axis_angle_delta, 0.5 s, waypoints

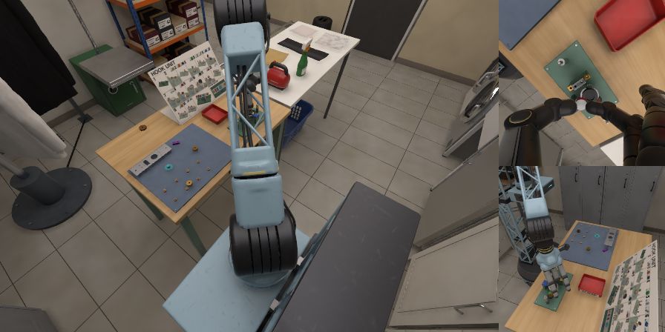R 561 -599 116, -1 2 -100, 76 -65 -2, 13, tips 0 -20 158, 30 106 170, 0 16 160, -30 106 171. Base. Camera -16 144 863, 36 -47 -81, -80 -60 0

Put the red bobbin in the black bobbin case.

position: 0.7 -2.5 -4.3; rotation: -0.69 -0.57 -0.45 1.1; gripper: 0.0; thumb: 0.0 0.3 -0.1; index: 0.0 0.0 0.0; middle: 0.0 -0.4 -0.2; ring: 0.0 0.0 0.0
base: 0.0 0.0 0.0
